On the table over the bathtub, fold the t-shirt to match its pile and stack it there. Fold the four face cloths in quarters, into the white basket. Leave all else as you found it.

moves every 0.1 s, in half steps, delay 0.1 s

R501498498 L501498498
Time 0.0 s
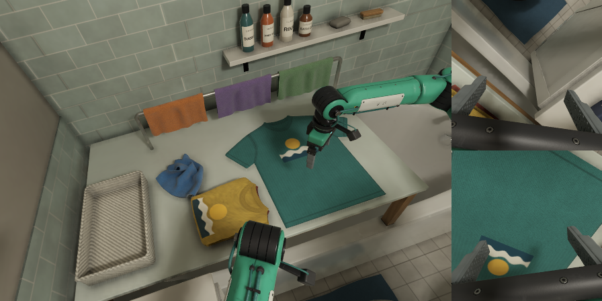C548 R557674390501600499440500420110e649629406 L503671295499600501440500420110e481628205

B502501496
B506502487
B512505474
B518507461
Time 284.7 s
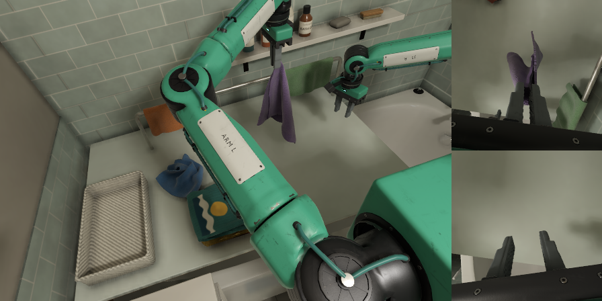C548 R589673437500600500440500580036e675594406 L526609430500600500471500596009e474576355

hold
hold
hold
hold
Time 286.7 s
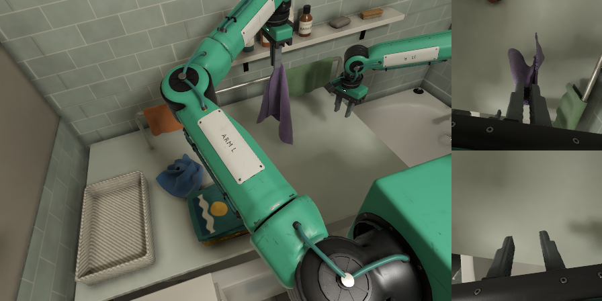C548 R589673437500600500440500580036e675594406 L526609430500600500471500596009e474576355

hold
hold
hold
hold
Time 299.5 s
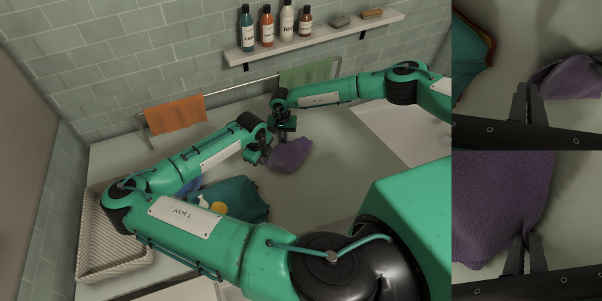C548 R535705436507600498404507526008e613618404 L511679393516597520559475577004e437615317

R504502500
hold
hold
R503502497
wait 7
R503504499
hold
R503502497
hold
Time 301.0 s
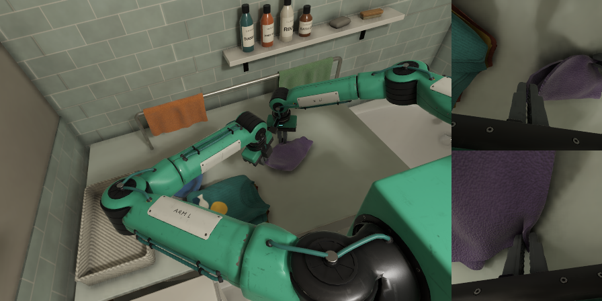C548 R535705436507600498404507526008e613618404 L511679393516597520559475577004e437615317

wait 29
R505500498502502501500
R507494499501504503500
R508488497501504503500
R509482495501506503495
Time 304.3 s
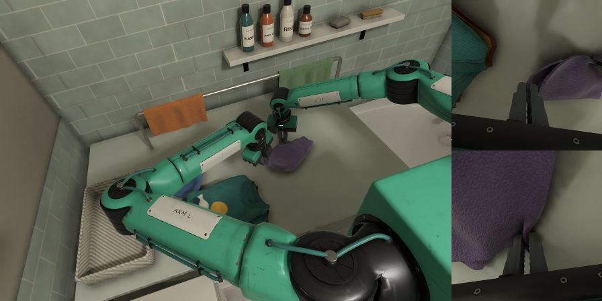C548 R536705436506600498404506528008e615617404 L511679393516597520559475577004e437615317

R509478495502508505500
R510478498502510505500
R510478498501510503500
R510480498501510503500
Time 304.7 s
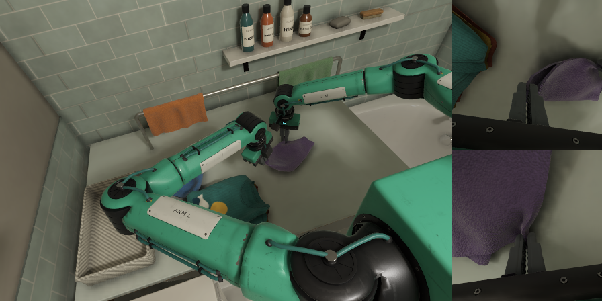C548 R537701435503600500406503533004e620614406 L512679393516597520559475577004e437615317

R510480498500510504500
R511480496500510504500
R510484498501508503500
R507488499501506503500
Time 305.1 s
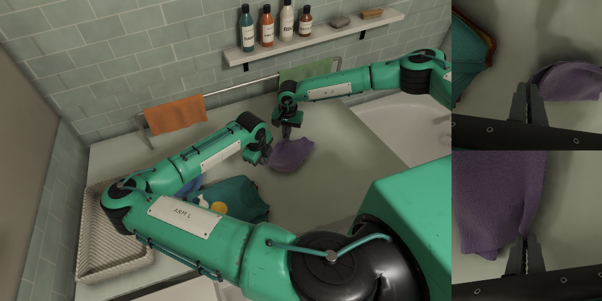C548 R539697435501600500408501540004e624612407 L511679393516597520559475577004e437615317

hold
hold
hold
hold
R510484498502506501500 L503494499499494502500
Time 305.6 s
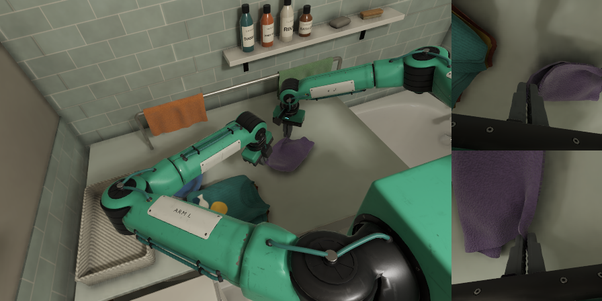C548 R539696435500600500409500542004e625612408 L511679393516597520559475577004e437615317

R517468497502512501500 L505490498497486501500
R528452497500518500500 L510484498497478503500
R533444495498522499500 L510480498494472504500
R536440493500524500500 L512476499491470505500
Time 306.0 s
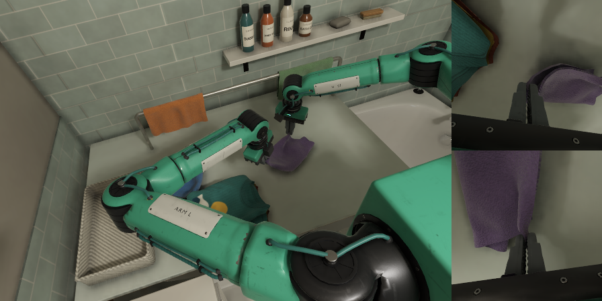C548 R543689435500600501414500551004e631606409 L512677393512597519549477584004e439614320

R537440491500524500500 L512474499491470505500
R538442489500524500500 L513470500493470506500
R539444487499524502500 L513468500491470505500
R541444483497524501500 L515466500490472502500
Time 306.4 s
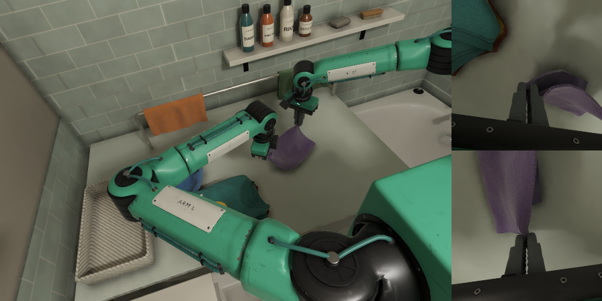C548 R551676433500600501424499565004e641598410 L515671393505599515530484594004e442611326

R541446482497522501500 L515462500492476498500
R542448480498520504500e545468499 L518456499492478498500e511478520
R541450477497520503500 L520452500492480498500e513476524
R543450474497520503500 L522448501492480498500e513474524
